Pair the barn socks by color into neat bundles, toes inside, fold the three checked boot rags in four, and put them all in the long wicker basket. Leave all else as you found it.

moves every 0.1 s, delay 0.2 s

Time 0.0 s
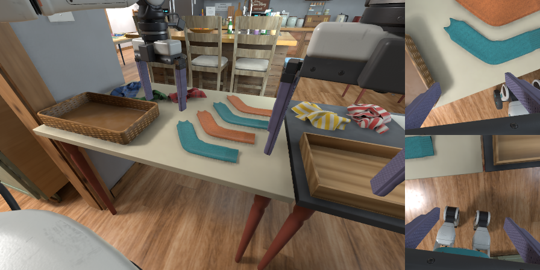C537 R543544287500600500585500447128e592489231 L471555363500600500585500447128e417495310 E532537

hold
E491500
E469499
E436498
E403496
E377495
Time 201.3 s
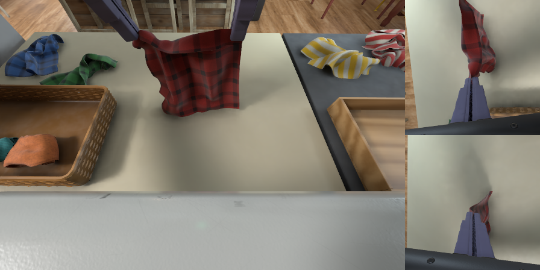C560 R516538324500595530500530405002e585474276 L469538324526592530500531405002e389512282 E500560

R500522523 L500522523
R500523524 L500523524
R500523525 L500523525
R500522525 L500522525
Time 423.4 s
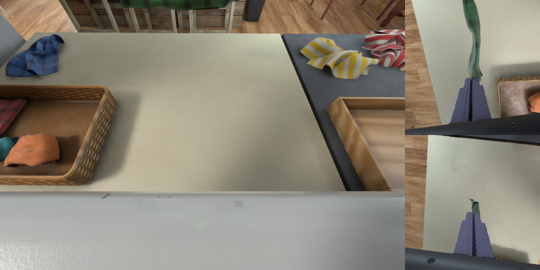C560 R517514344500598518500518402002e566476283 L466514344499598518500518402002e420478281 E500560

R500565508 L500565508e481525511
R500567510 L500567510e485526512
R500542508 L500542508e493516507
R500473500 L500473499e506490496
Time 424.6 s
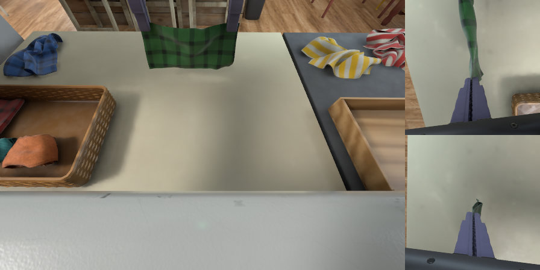C560 R518548354500599517499517401002e573488291 L465548354500598517501517402002e413493289 E500560

hold
hold
R500500500
hold
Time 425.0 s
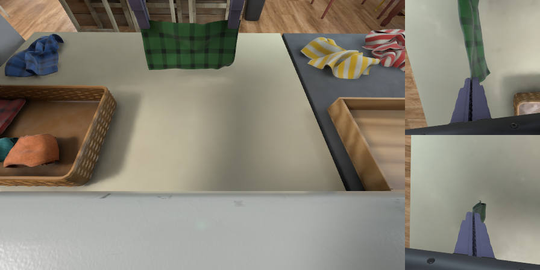C560 R518548354500598517500517402002e573488291 L465547354500598518500518402002e414493289 E500560

hold
hold
hold
hold
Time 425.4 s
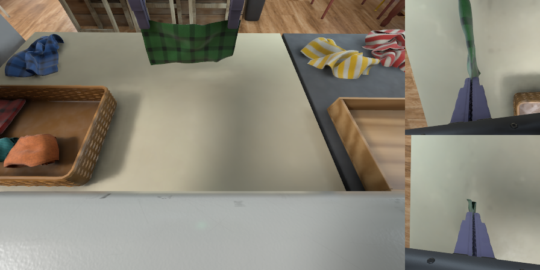C560 R518548354500598517500517402002e573488291 L465548354500598518500518402002e414493289 E500560

hold
hold
hold
hold
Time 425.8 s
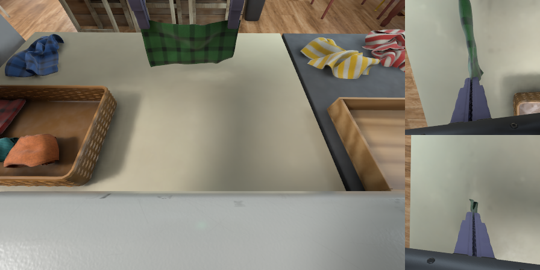C560 R518548354500598517500517402002e573488291 L465548354500598518500518402002e414493289 E500560

hold
hold
hold
hold
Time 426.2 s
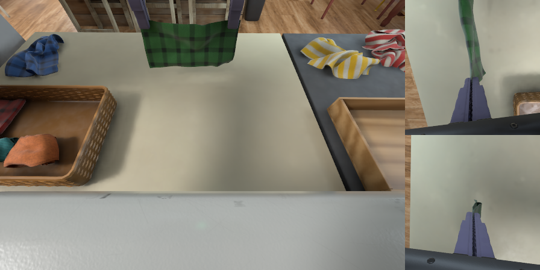C560 R518548354500598517500517402002e573488291 L465548354500598518500518402002e414493289 E500560

hold
hold
hold
hold
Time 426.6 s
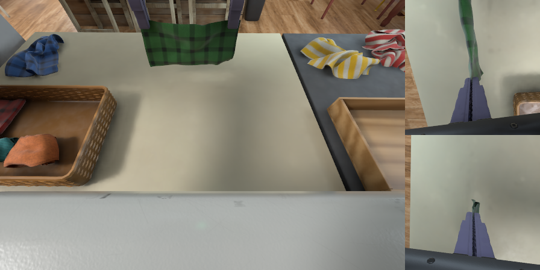C560 R518548354500598517500517402002e573488291 L465548354500598518500518402002e414493289 E500560

hold
hold
R499500497499500498500 L500507497498501497500
R498500494498500496500 L500516494496501493500
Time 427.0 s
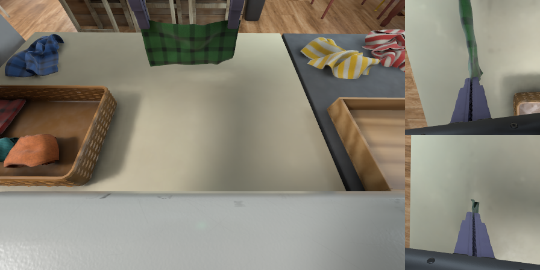C560 R518548354500598517500517402002e573488291 L465548354500598518500518402002e414493289 E500560

R496500493498501495500 L499522493495501491500
R497500493498501495500 L500522493495501492500
R498500497499500496500 L501519498497501494500
R498502501499500497500 L500516503499501495500
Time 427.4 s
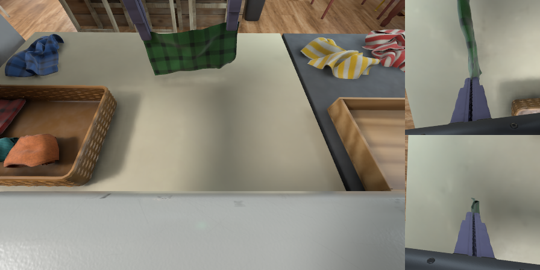C560 R517548352506599514500514401002e568487292 L465556352511599511500511401002e407499289 E500560

R497503503499501497500 L500514507500500495500
R497504504500501497500 L499514508500500495500
R498504505501500497500 L500513510500500496500
R498504506 L501513512500500497500
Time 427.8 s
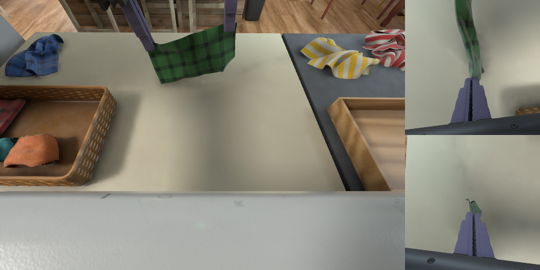C560 R516549352511598513499514401002e563488293 L465562354518598510500510401002e404504290 E500560

R498504507500500498500 L502514514501500497500
R498505508500500498500 L501514515501501496500e503508504
R497506509500500498500 L501514517
R498506510 L502513518500500498500
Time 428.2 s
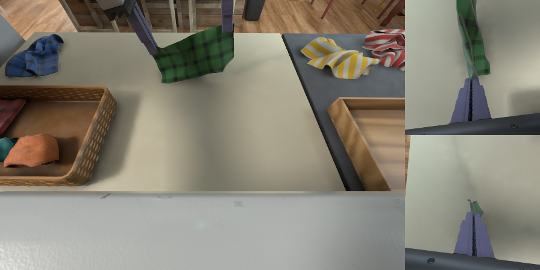C560 R515551355514598514500514401002e559490294 L466568360524597510500511401002e406508292 E500560

R499506510500500499500 L503513517500500498500
R499505509501500499500 L501510515500499498500
R499503505501500499500 L501506508
L500502502501500499500
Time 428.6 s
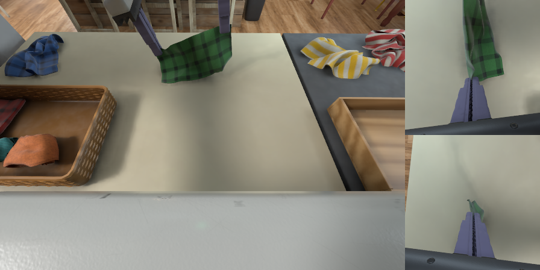C560 R514553360516598514500514401002e554494295 L466574367527596510500510401002e411513296 E500560

L500500500
hold
hold
hold
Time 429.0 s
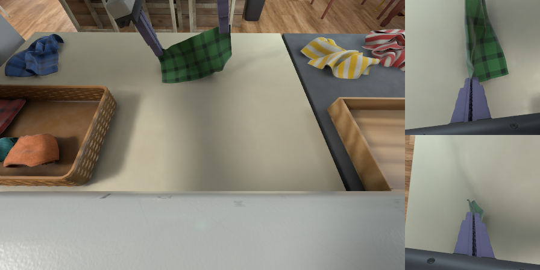C560 R514553360517598514500514401002e554494295 L466574368527596511500511401002e410513296 E500560

hold
R502499502499500501500 L500494502501500502500
R503498503499500502500 L500489504502499504500
R505498503500499503500 L500485504502499505500
R505499503501499503500 L499482504502500505500
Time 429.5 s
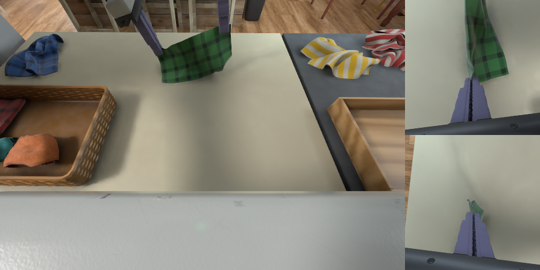C560 R515553361516598513500514401002e554494295 L466572368526596512500512401002e412511296 E500560

R506498503500500503500 L499480501501499506500
R504498503500500504500 L499480498500499507500e513482499
R504498503500499505500 L499479496500499508500
R503498502500499505500 L499479494500499508500
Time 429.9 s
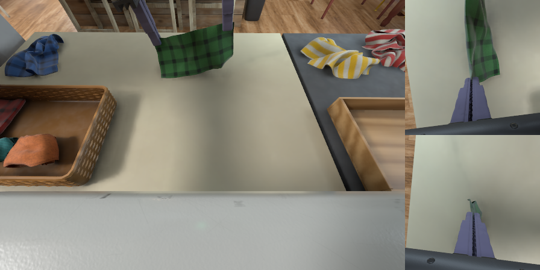C560 R517552362511598514499514401002e559494296 L466565369517598514500514401002e416506296 E500560

R502499502500499504500 L498480492500498508500
R501499501500499504500 L498481490500499507500
R500499501500500504500 L499484490500499506500
R500499501500500503500 L499487491500499505500
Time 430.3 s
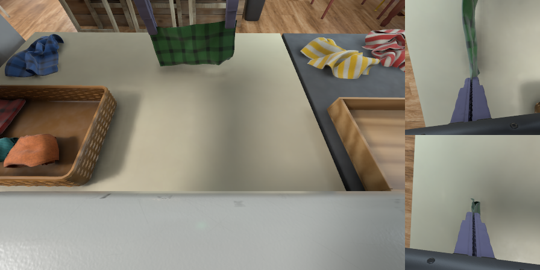C560 R518552363504599514500514401002e563494296 L465556366505599514500514401002e420499295 E500560

L499493494
L500498498499500501500
hold
hold
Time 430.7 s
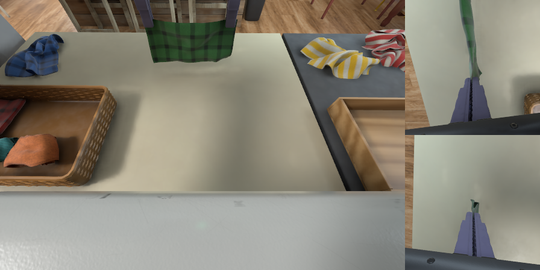C560 R518551363500599514499514401002e565494296 L465551363499599515500515401002e421497294 E500560

hold
hold
hold
hold
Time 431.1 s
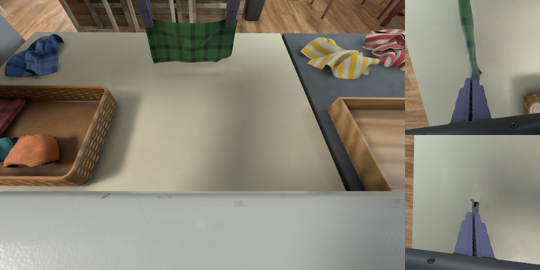C560 R518551363500599514499514401002e565494296 L465551363499599514500514401002e422497294 E500560

hold
hold
hold
hold
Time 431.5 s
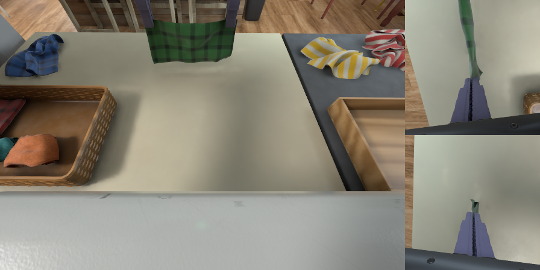C560 R518551363500599514499514401002e565494296 L465551363499599514500514401002e422497294 E500560

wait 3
R499471495 L500470494
R499441489 L501441489e512474489
R499428485 L502429485e519469487
R498433486 L503433486e525475488
R499471492 L502471492e510489494
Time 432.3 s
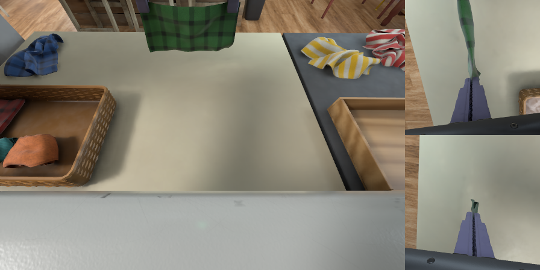C560 R518535360500599514499514401002e560487292 L466535360500599514500514401002e426488291 E500560

R499522498 L500522499e487506501
R500553504 L499554505e475518506
R500559505 L500559504e476522506
R500557503 L500556502500500499500e480522506
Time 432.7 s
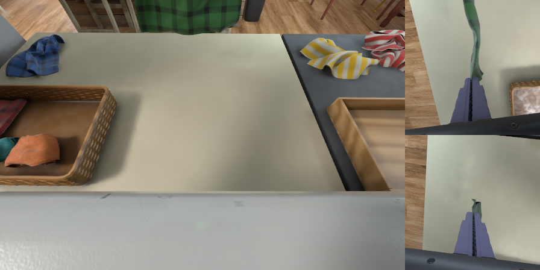C560 R517530358501599514499514401002e562487292 L466530358499599514500514401002e424489291 E500560

R500529500 L500529501
R500480497 L500480498
R501443494 L500443494
R500434492 L501434492e523474491
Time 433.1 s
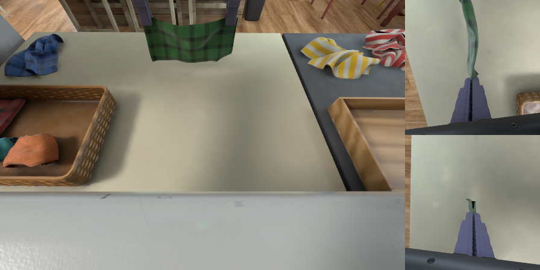C560 R517547358501599514499514401002e566489293 L466546358500599514500514401002e420492291 E500560

R500443495 L501443494e526477491
R500489500 L500489500e507495498
R500542506 L499542506e484516506
R500572511e527519511 L499571511e475526510
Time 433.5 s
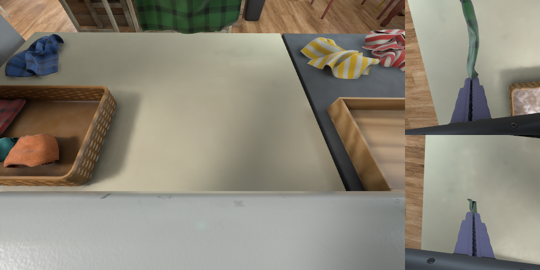C560 R517522356500599514499514401002e558484290 L466521356500599514500514401002e427485289 E500560

R500572509e522521512 L500572510e480528511
R501546505e513515508 L499546506e488519507
R503516505 L497517505
L497500503
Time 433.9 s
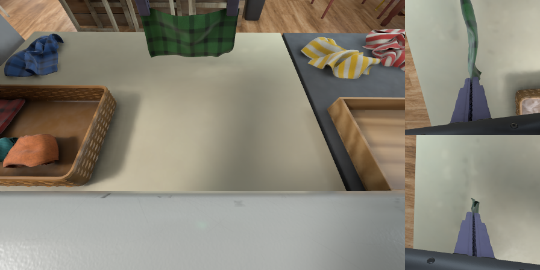C560 R517550359501599514499514401002e567492294 L466549359499599514500514401002e420495293 E500560

R501499501
hold
hold
hold
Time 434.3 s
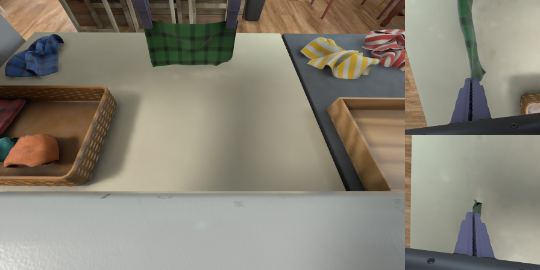C560 R518551361500599514499514401002e567492295 L465551361500599514500514401002e419496293 E500560

hold
hold
hold
hold
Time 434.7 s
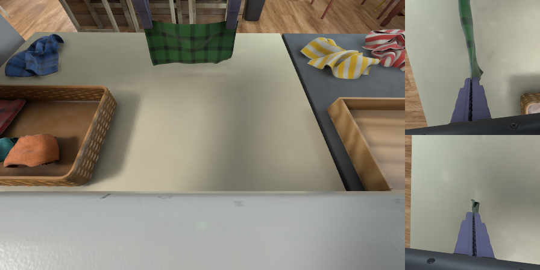C560 R518551361500599514499514401002e567492295 L465551361500599514500514401002e419496293 E500560

hold
hold
hold
hold
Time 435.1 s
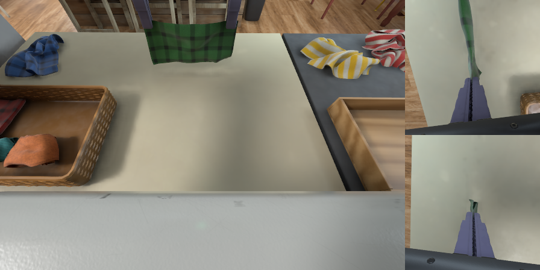C560 R518551361500599514499514401002e567492295 L465551361500599514500514401002e419496293 E500560

hold
hold
hold
hold
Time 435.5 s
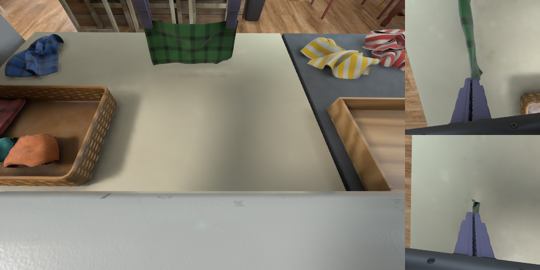C560 R518551361500599514499514401002e567492295 L465551361500599514500514401002e419496293 E500560

R500506501501499502500 L501500500500499503500
R500513502502499504500 L501500500500499506500
R500518502502499505500 L502500500500499508500
R499519501502499505500 L502500499500499508500
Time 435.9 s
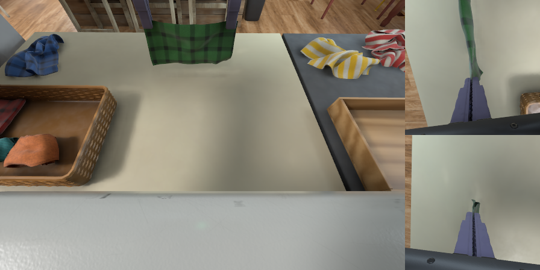C560 R518553361499599515500515401002e570493295 L465551361497599514500514401002e422495293 E500560

R498518499503499505500 L502500499500499507500
R498515497504499505500 L501500498500499507500
R499513494505499504500 L500501497500499507500
R499514491505499504500 L501502496500499508500
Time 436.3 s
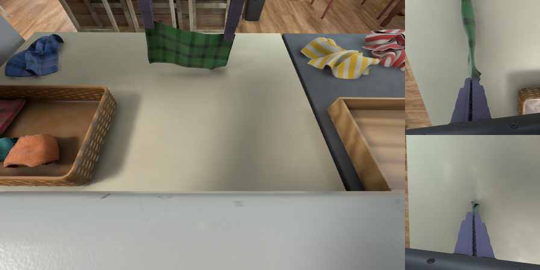C560 R518561361491598519500519402002e578496295 L466551360485598514500514401002e428494294 E500560

R498515489506499505500 L502502494500499508500
R498516488508498505500 L503502493500499507500
R497516486509498504500 L502502492500499507500
R496517484509499504500 L503502491500499507500
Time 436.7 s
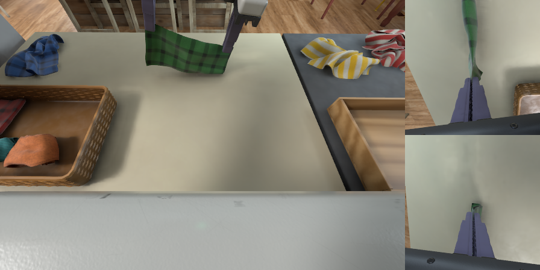C560 R517567357484595528499528404002e588497292 L467551358474596514500514401002e433493295 E500560

R496517483509499503500e512494491 L505502491500499504500
R497516481509499501500e506492492 L506502490
R497515480510500500500e503494495 L506503489e499495497
R497515480510500499500 L507503490
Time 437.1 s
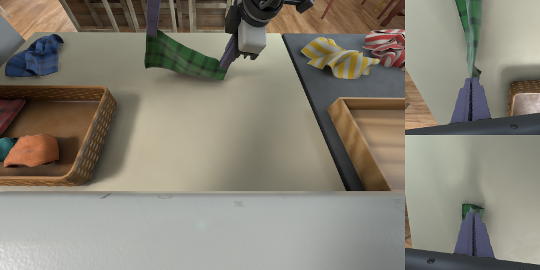C560 R515575350479589541500542409002e594495288 L468552354466593513500514401002e436493294 E500560

R496514479509501499500 L509502489499500498500
R496513480508501498500 L510503489499501497500
R497511482508501498500 L508502490500500496500
R498508485507502498500 L508502492500500496500
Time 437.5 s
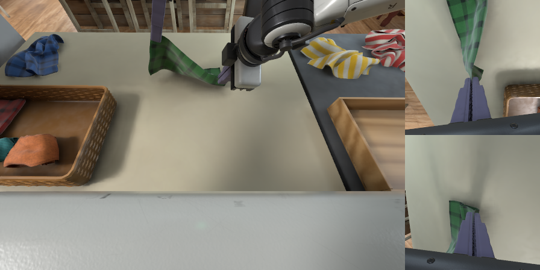C560 R514581341480582553500554416002e593494288 L472553350468594513500514401002e435491294 E500560

R499505491504501499500 L505501495
hold
R500500500500500500500
hold
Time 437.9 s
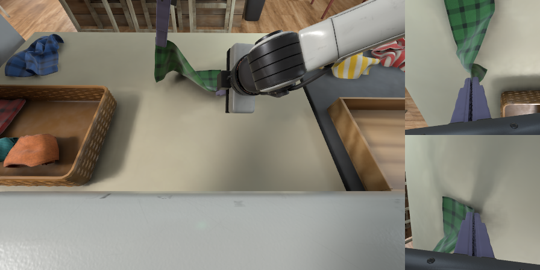C560 R513584335483578560500561421002e590495290 L475554347472595513500514401002e433491293 E500560

R500500501
hold
hold
hold
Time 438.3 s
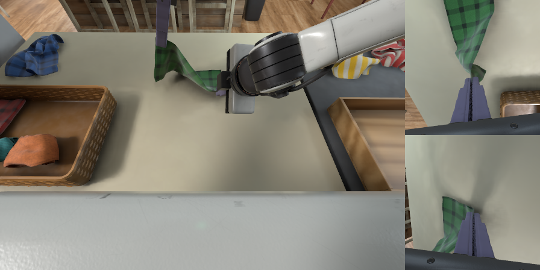C560 R513584336483578560500561421002e590495290 L475554347472595513500514401002e433491293 E500560

hold
hold
R500499499 L499500499
R501496497497500500500 L497499496
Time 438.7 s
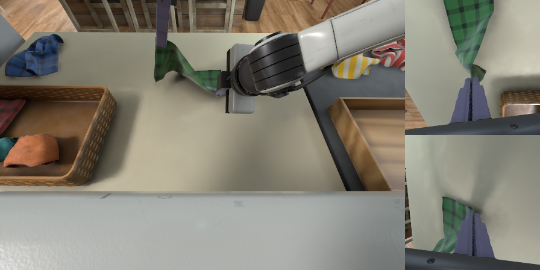C560 R513584336483578560500561421002e590495290 L475554347472595513500514401002e433491293 E500560

R502491494493500501500 L494498492499500499500
R502487491491499501500e508487488 L491497488
R502486490490499501500 L490497485499500499500
R502483490490500500500 L490497482498500499500
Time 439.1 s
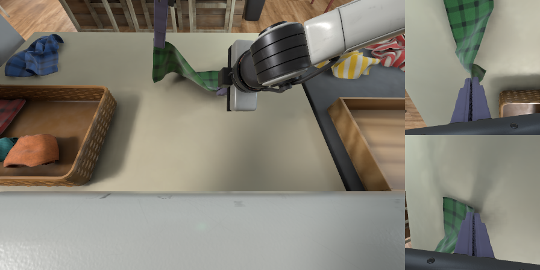C560 R514581334482582555499556417002e593492287 L473554344473595513500513401002e429490292 E500560

R503481489489500499500 L490497480498500499500e483493492
R503480489488500499500 L491497479498500499500
R504479488488501499500 L492497478498500498500
R504478488489501497500 L494498478498500496500
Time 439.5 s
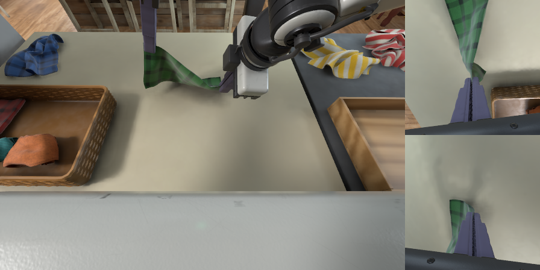C560 R515573329482589541500542409002e596488282 L468552336474596511500512401002e421487289 E500560

R503478486489501495500 L495498478498500493500
R502478486488502494500 L496498479498501492500
R503478487488502494500 L497499480498501492500
R503479487490501494500e488489499 L498499481498500492500e478501489
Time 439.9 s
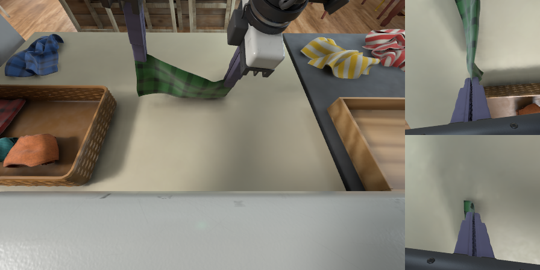C560 R516564323487596526500526403002e594485281 L466551327482598510500510401002e410488285 E500560

R503480487492501494500e488489498 L500500482498500492500
R502481489493501494500e487491499 L500500485499501492500
R502485492493501495500 L500500488499501493500
R501492496496500497500 L500500493499500495500
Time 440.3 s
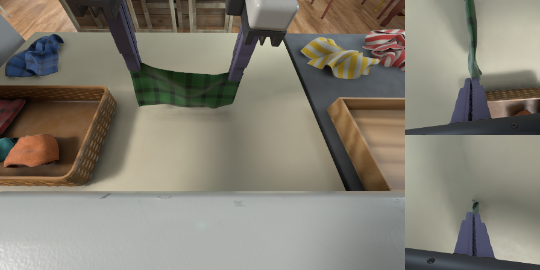C560 R518554318496599512500512401002e589481281 L465551319494599508500508400002e401489280 E500560

R500498499
L501500500499500500500
hold
L500500500
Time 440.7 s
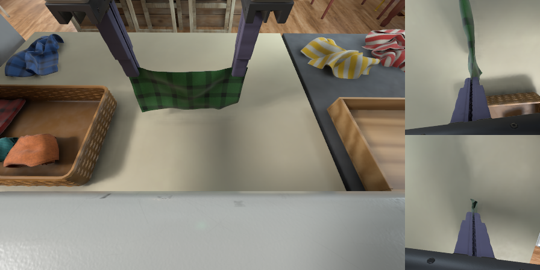C560 R518551316500600507500507400002e587480281 L465551316500600507500507400002e398490279 E500560

hold
hold
hold
hold
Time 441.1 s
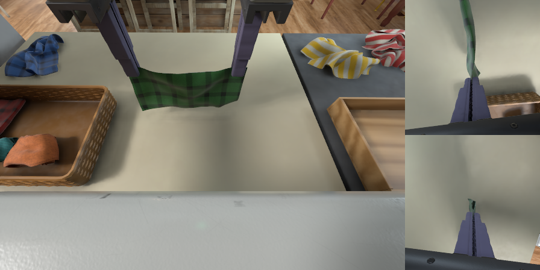C560 R518551316500600507500507400002e587480281 L465551316500600507500507400002e398490279 E500560

hold
hold
hold
hold
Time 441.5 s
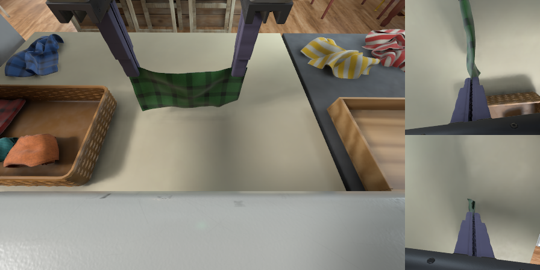C560 R518551316500600507500507400002e587480281 L465551316500600507500507400002e398490279 E500560

hold
hold
hold
hold
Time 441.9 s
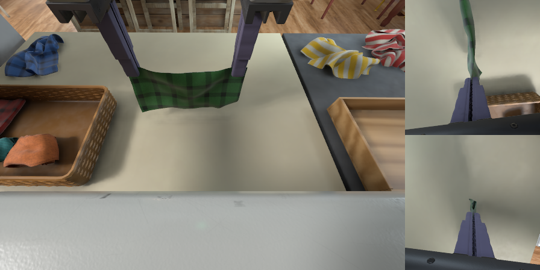C560 R518551316500600507500507400002e587480281 L465551316500600507500507400002e398490279 E500560

hold
hold
hold
hold
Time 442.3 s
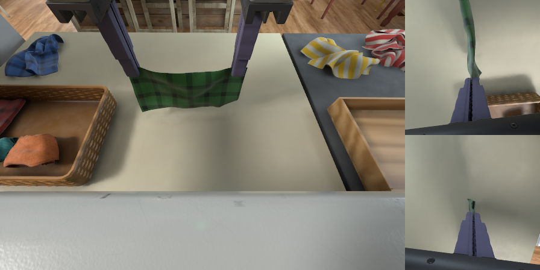C560 R518551316500600507500507400002e587480281 L465551316500600507500507400002e398490279 E500560

R501500513501500500500 L500500513502500500500
R501500527502500500500 L500500527503500500500
R500500540503500500500 L499500540503500500500
R500500548504500500500 L499500548504500500500e516502512
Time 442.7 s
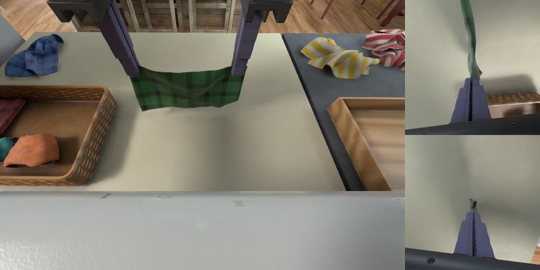C560 R518551320500600508500508400002e586481283 L465551320500600509500509400002e400491281 E500560

R501499552504500500500 L500500552504500500500e519502513
R501499552504500500500 L500499552505500500500e521504515
R501500546505500500500 L500499546505500500500e519505513
R500500537505500500500 L500500538504500500500e516504510
